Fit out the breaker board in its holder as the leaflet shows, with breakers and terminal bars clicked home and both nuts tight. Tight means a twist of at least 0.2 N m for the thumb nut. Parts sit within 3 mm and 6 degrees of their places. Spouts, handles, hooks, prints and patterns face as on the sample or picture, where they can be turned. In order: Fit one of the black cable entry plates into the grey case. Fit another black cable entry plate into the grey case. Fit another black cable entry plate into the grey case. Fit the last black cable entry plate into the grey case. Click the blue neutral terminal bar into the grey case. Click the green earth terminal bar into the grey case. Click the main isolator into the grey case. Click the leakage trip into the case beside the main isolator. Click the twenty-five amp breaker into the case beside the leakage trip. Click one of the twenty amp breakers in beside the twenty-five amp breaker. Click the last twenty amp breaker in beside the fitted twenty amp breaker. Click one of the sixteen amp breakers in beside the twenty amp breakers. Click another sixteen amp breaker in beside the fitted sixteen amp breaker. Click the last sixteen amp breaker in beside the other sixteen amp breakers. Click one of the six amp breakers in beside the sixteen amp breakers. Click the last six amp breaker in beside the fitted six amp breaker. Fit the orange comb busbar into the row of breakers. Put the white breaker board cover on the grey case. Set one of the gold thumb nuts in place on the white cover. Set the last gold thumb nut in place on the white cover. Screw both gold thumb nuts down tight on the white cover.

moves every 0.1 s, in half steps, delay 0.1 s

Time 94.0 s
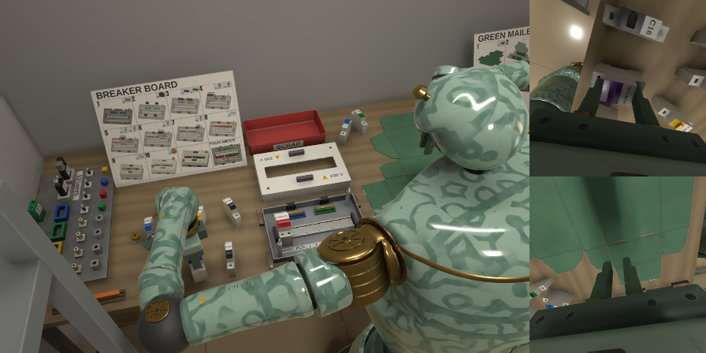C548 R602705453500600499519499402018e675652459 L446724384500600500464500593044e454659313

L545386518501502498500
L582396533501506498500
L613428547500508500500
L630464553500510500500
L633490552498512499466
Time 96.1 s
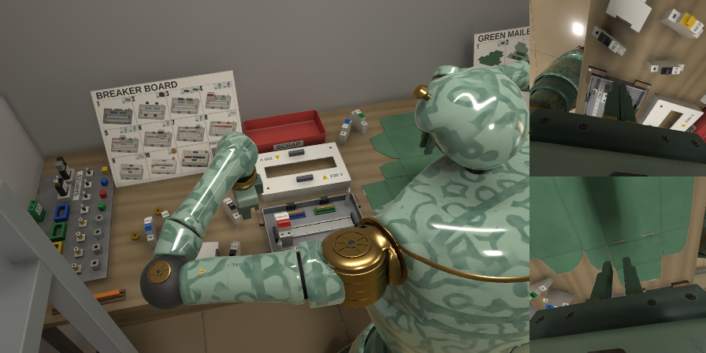C548 R603705453500600499519499402018e675652459 L479701398503600500474500596015e451658331

L396506476502518472531
L383532471505522467500
L380560472506524465500
L388588474506520470500
L404602478507514477500
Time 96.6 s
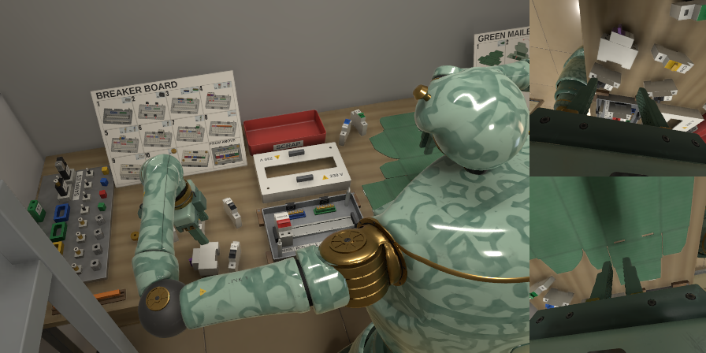C548 R603705453500600499519499402018e675652458 L451710392530595501492502600062e453660321

L441588484505508489500
L471564490502504496500
L493532496
L500512500
hold
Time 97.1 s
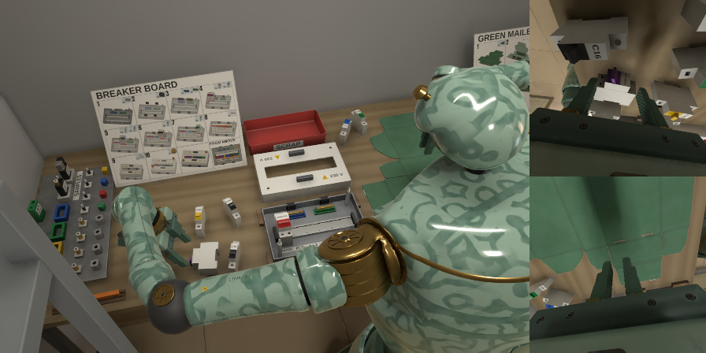C548 R602705453500600499519499402018e675652459 L440727389539592502497500600062e453668325

hold
hold
hold
L504512500
L511524501
L516532499
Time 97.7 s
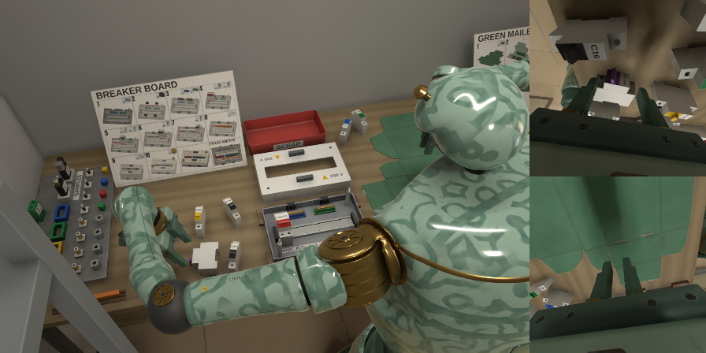C548 R602705453500600499519499402018e675652459 L440728389538592502497500600062e453668325

L516534499
L515534501
L513530502
L509518500
hold
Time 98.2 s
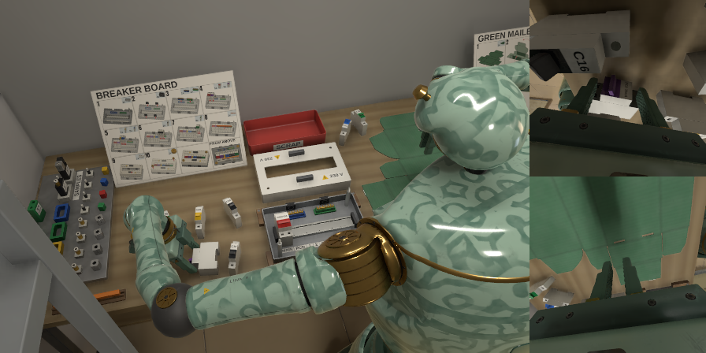C548 R602705453500600499519499402018e675652459 L444737389538592501497500600062e454671325

hold
hold
L500500500500500500471
hold
L501498498
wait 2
L500500500
